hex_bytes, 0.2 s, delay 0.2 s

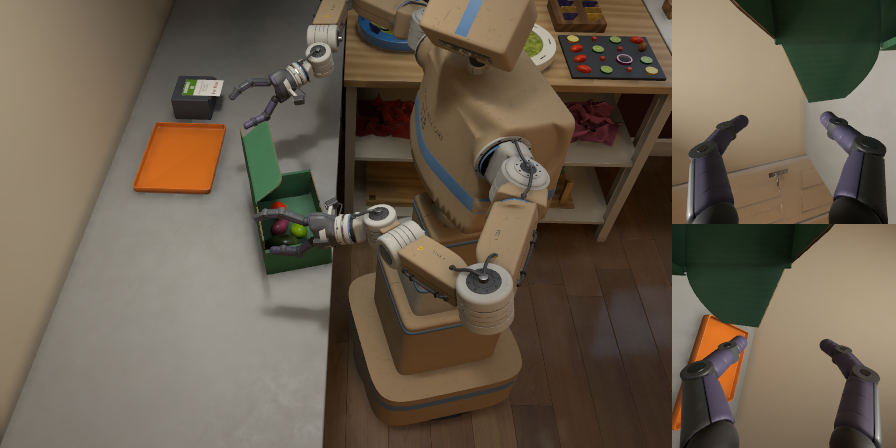R -232 974 1212, -81 24 -53, -20 -97 -13, 86, tips 0 -52 146, 0 51 147. L -139 976 816, -96 24 12, 24 97 -4, 85, tips 0 51 146, 0 -51 147. Base. Camera 1219, 0 76 65, 100 0 0

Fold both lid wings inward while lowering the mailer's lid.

8AE7F27F88008008005128008008008008008008AA8147F88027F77EB52C800800800800800800800800800
